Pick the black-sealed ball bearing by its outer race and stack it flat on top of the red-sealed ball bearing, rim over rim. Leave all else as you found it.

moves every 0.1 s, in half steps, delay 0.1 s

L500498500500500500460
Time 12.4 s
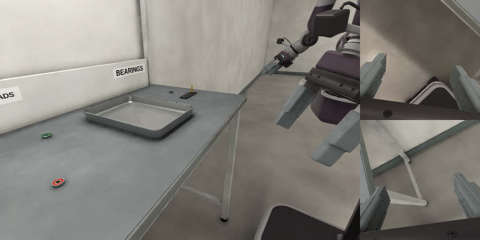C523 R614543511443573537567516572094e658437465 L546536318456590504500495600094e597431351

L498500511500502500460
L493500524501504503460
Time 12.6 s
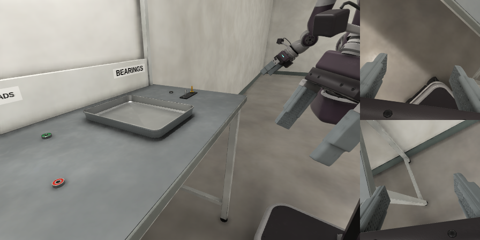C523 R614543511443573537567516572094e658437465 L546536318456590504500495600076e597431351

L484500552502510504485
L473502581504516505500
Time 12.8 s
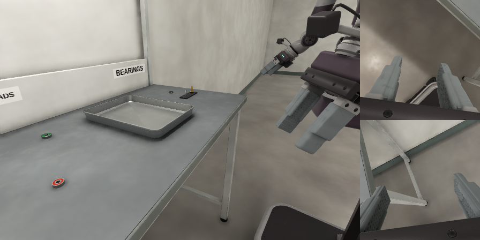C523 R614543511443573537567516572094e658437465 L545536321456589505502495600046e597431352

L467502601504520508500
L466504610506522509500
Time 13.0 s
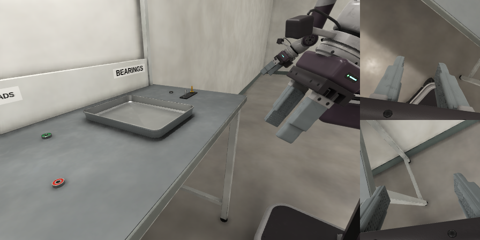C523 R614543511443573537567516572094e658437465 L541537330455589509508494599046e597431355

L464502613506524509500
L464502616508524510500
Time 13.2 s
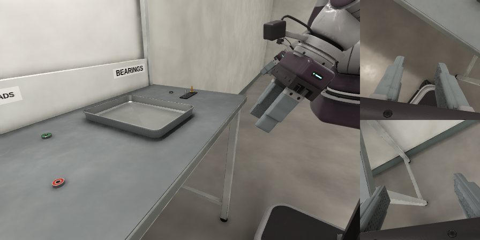C523 R614544511443573537567516572094e658437465 L538537342453587514516493598046e597431358

L465502614508522510500e491506520
L465504612508522510500e484506516
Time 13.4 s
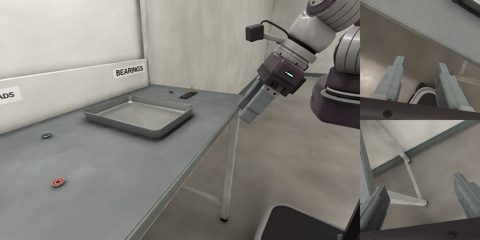C523 R614544511443573537567516572094e658437465 L534538354452585520524491597046e597432361

L465504612508524510500e475506515
L464504613508524510500e470508516
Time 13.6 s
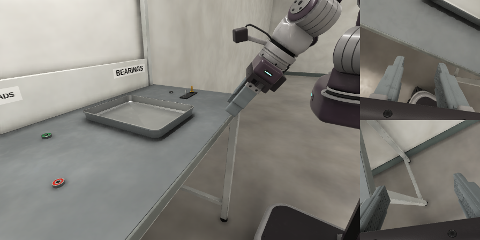C523 R614544511443573537567516572094e658437465 L530538366451583525532491594046e595432363

L465502614508524510500e465508520
L466504613508524510500e464514524
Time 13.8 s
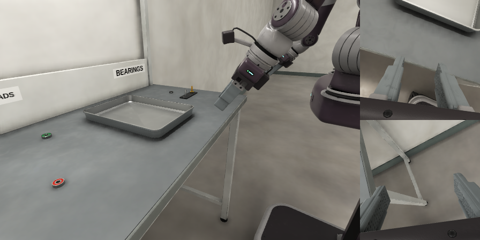C523 R614543511443573537567516572094e658437465 L526539377451581531540490591046e592433365

L466504613508524510500
L465504614506522509500
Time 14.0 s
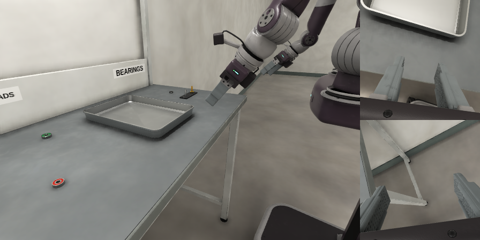C523 R614544511443573537567516572094e658437464 L523540389451579536548489587046e588434367

L465504614506522509500
L466504613508524510500
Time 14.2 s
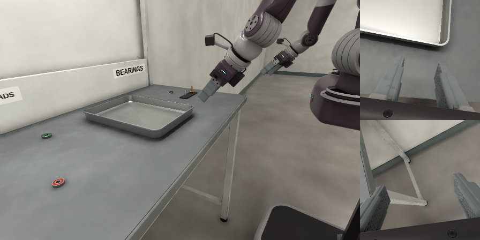C523 R614544511443573537567516572094e658438464 L519540401452577541555490583046e585437371

L468506611508524510500
L465506612508524510500
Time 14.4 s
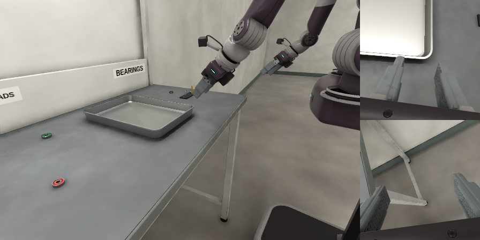C523 R614544511443573537567516572094e658438464 L516541413453575547562490578046e580439375

L465506612508522510500
L468506611508522510500
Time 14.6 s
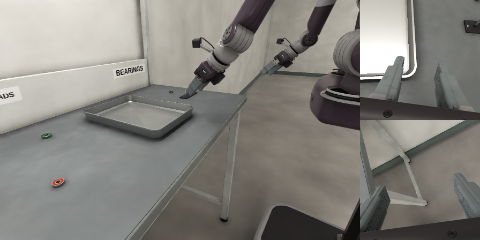C523 R614544511443573537567516572094e658438464 L512542425455572552568490572046e576443379

L468506611508522510500
L468506611506524509500
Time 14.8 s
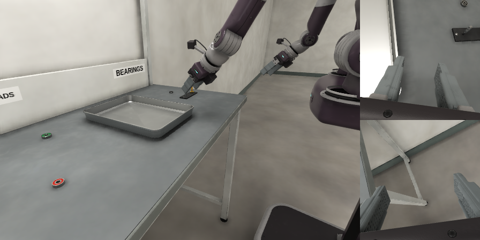C523 R614544511443573537567516572094e658438464 L508543437457570557574491567046e572446384

L468508611506524509500
L468510611508522510500
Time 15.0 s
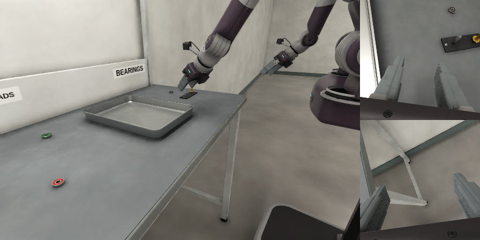C523 R614544511443573537567516572094e658438464 L505544448460568562580492560046e567450390

L468510611508522510500
L469510609508522510500
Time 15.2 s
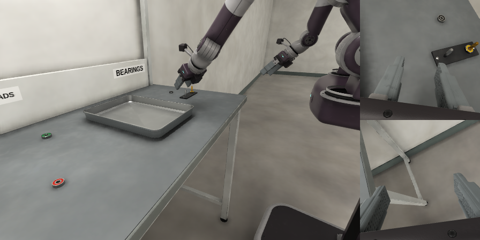C523 R614544511443573537567516572094e658438464 L501546460463565566584494553046e563455395

L468514607508522510500
L468518607508522510500
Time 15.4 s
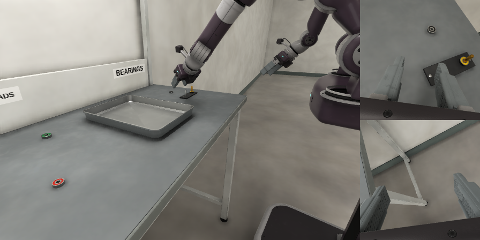C523 R614544511443573537567516572094e658438464 L498547472467563570589495546046e559461401

L470520601506522509500
L474522587506520509500
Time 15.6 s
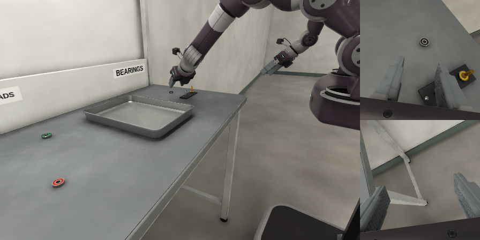C523 R614544511443573537567516572094e658438464 L495550483471561574592497539046e555468407

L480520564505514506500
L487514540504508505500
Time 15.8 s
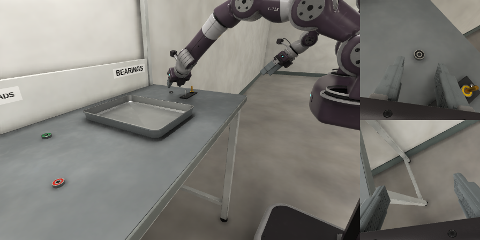C523 R614544511443573537567516572094e658438464 L492552492475559576595499532046e552476411

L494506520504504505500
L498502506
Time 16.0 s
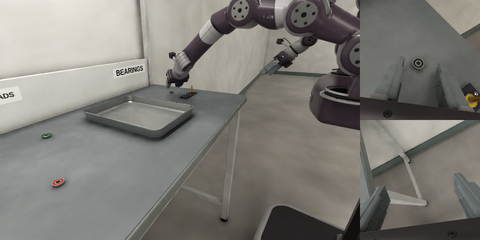C523 R614544511443573537567516572094e658437464 L491554495476558577595500530046e550481414

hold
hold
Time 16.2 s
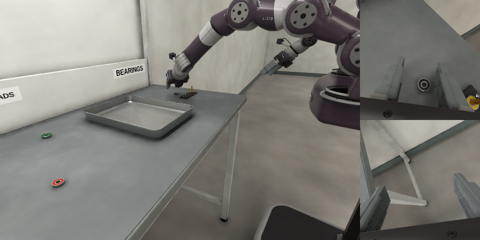C523 R614544511443573537567516572094e658437464 L491554496476558578596500529046e550482414

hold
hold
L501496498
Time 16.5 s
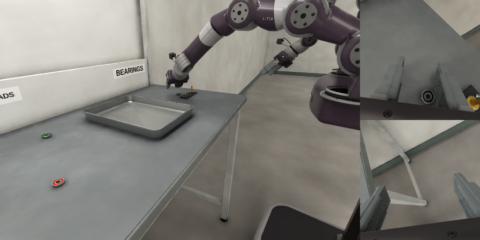C523 R614544511443573537567516572094e658438464 L491554496476557578596500530046e550482414

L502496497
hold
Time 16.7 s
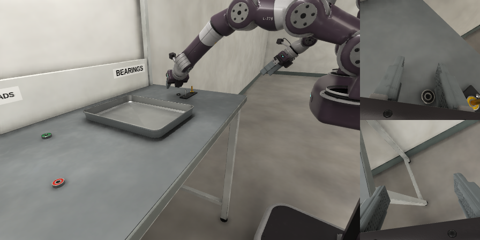C523 R614544511443573537567516572094e658438464 L491554496475557578596500530046e550482414

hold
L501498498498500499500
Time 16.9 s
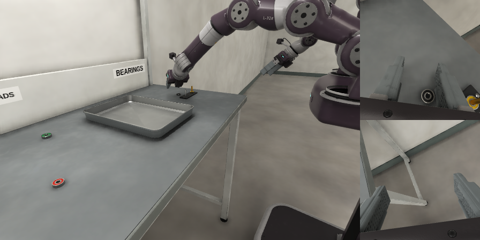C523 R614544511443573537567516572094e658438464 L491554495475557578596500530046e550482414

L507500497495496497500
L513502495491492496500
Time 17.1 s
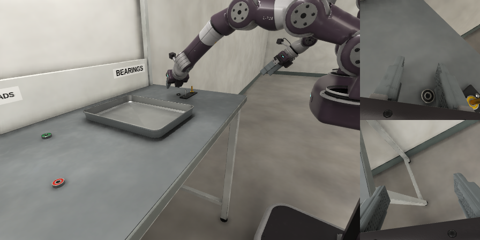C523 R614544511443573537567516572094e658438464 L491554495476558578595500530046e550482414

L523506491483488493500
L527512489478484490500
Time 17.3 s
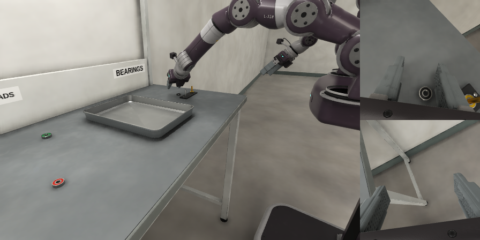C523 R614544511443573537567516572094e658438464 L493555495474562574594500533046e551480415

L524520490476482489500
L517526490478482490500
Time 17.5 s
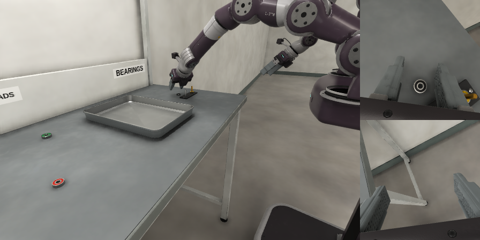C523 R614544511443573537567516572094e658438464 L495556494472569567592499539046e553478416

L510526492481484492500
R501498498 L506522495485486494500
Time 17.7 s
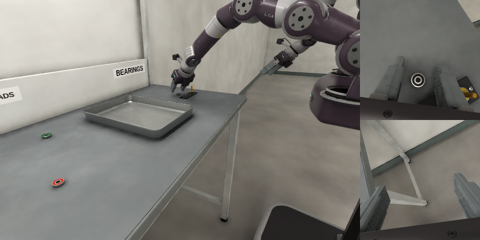C523 R614544511443573537567516572094e658438464 L497559493471575560589499545046e554477418

L502514494488490497500
L501508496492494497500
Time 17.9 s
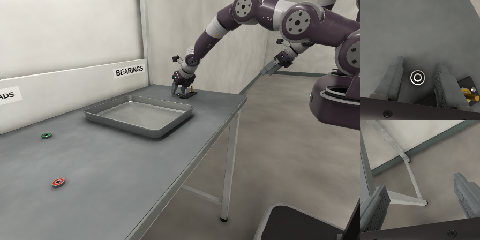C523 R614544511443573537567516572094e658437464 L497562493470578554587499549046e555478420

hold
hold
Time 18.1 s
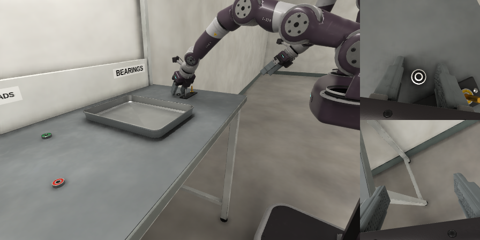C523 R614544511443573537567516572094e658437464 L497563493470580552586500550046e555479421

hold
L502498497500500500460
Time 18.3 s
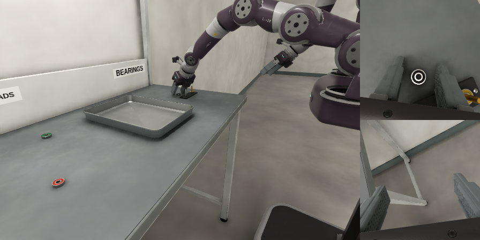C523 R614544511443573537567516572094e658437464 L497563493470580552586500550046e555479421

L502498497500500500460
L501498498500500500460
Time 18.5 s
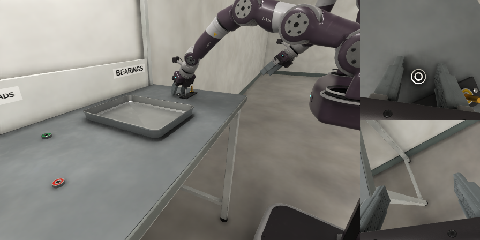C523 R614544511443573537567516572094e658437464 L497563493470580552586500550031e555479421

L501498498500500500479
hold
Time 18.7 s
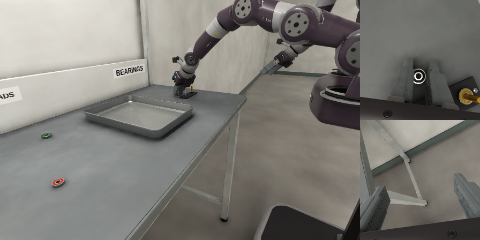C523 R614544511443573537567516572094e658437464 L497563493470580552586500550021e555479421

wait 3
L498484492500498500500
L493470478500494500500
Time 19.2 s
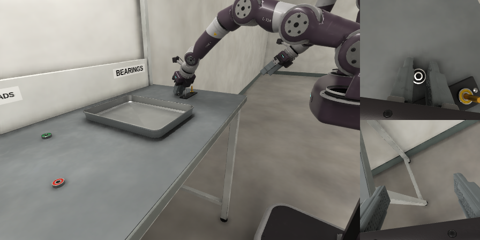C523 R614544511443573537567516572094e658437464 L497563493470580552586500550021e555479421

L485460448500488500500
L476460418500484500500
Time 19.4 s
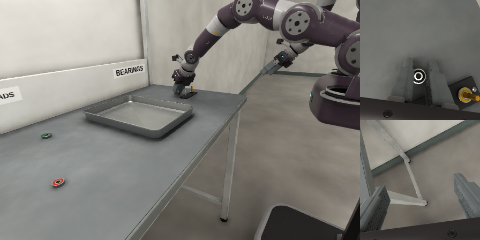C523 R614544511443573537567516572094e658437464 L496560491469580551585500552021e556476420

L471464398500480500500
L468474388500480500500
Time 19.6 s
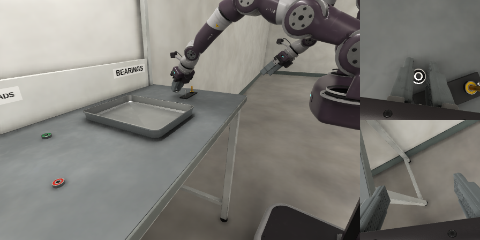C523 R614544511443573537567516572094e658437464 L494555483466580550582500557021e556470416

L465482384498478499500
L467486383498478499500
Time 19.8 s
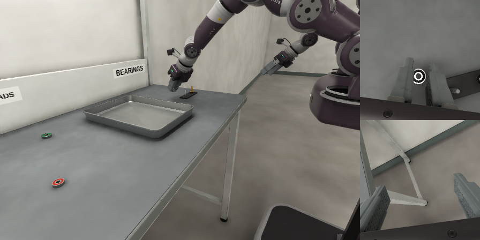C523 R614544511443573537567516572094e658437464 L491552472462579548578500563021e555465410

L468490381498478499500
L466492380498480499500
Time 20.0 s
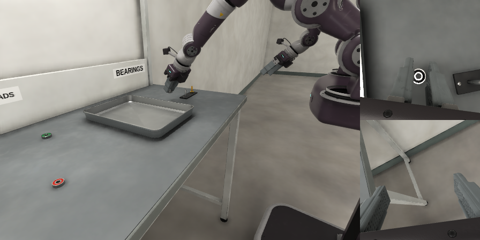C523 R614544511443573537567516572094e658438464 L487551461459580544573499568021e554461404

L465494381500478500500
L468496381500478500500
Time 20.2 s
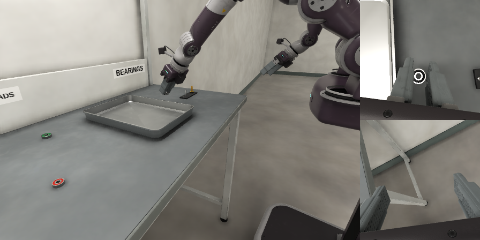C523 R614544511443573537567516572094e658438464 L483550448456580541568499574021e554458399

L468496381498478499500
L467498383498478499500
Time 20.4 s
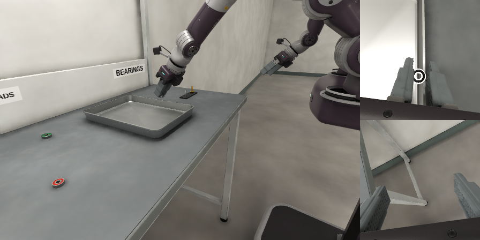C523 R614544511443573537567516572094e658438464 L479549436453580538562499579021e553457393

L467500383497478501500
L467500383499478502500
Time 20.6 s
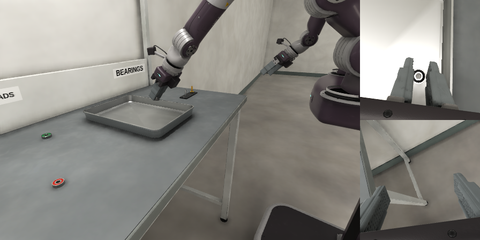C523 R614544511443573537567516572094e658438464 L475549424451580534556499583021e552456387

L467500383500478500500
L467500383500478500500
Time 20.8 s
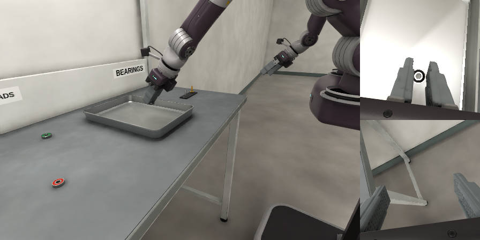C523 R614544511443573537567516572094e658438464 L472549412448580530549499587021e551456382

L467502385497480501500
L467502385497480501500
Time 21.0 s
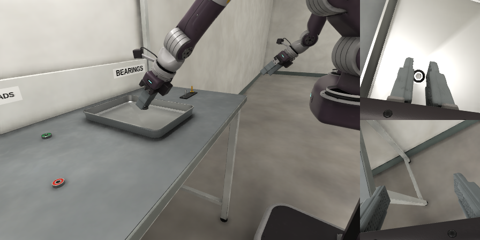C523 R614544511443573537567516572094e658438464 L468549400446580526542499591021e549456377

L466502387500478500500
L467502385500478500500
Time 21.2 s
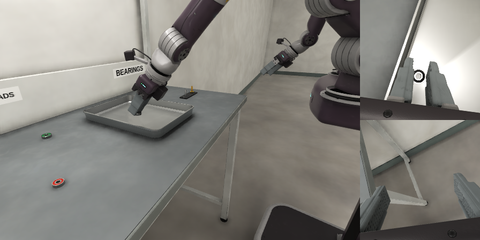C523 R614544511443573537567516572094e658438464 L464549388444580522536499593021e548457372

L466504387499478502500
L466506387499478502500
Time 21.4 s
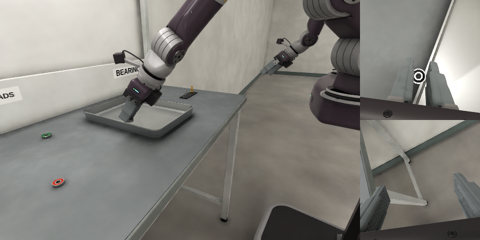C523 R614544511443573537567516572094e658438464 L460550376443580518528499596021e546459366

L464506386499478502500
L464506386499478502500
